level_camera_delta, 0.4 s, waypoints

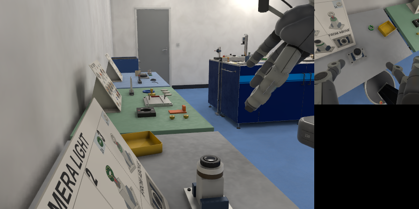R 205 99 540, -48 82 30, 36 -13 92, 118, tips 0 -74 176, 30 124 157, 0 67 178, -30 124 157. Base. Camera 376, -1 23 97, 100 2 0

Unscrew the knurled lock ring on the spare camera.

R466525500478523489470t500512499i500500500m500480500r500500500
